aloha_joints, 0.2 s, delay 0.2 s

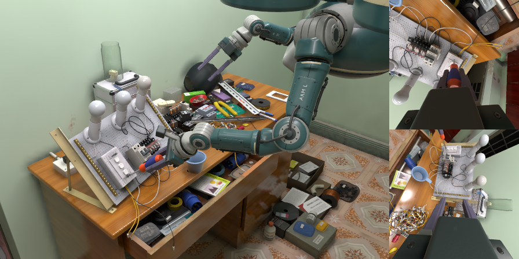R joints 53 8 -57 88 -137 65 128, 439 96 431, 43 57 -69, 75 19 63, 42. L joints -16 29 22 88 -137 36 20, 355 453 269, 74 17 -65, -53 74 -41, 25. Torso joints 684. Camera -317 1025 909, 56 -65 -51, -75 -66 0
[-0.276, 0.514, 0.392, 1.539, -2.394, 0.625, 0.344, 0.32, 0.918, 0.144, -0.988, 1.537, -2.395, 1.126, 2.225, 0.53, 0.684]

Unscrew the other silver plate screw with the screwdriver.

[-0.382, 0.809, 0.116, 1.522, -2.470, 0.378, -0.187, 0.00, 0.918, 0.143, -0.988, 1.537, -2.395, 1.126, 2.226, 0.53, 0.684]
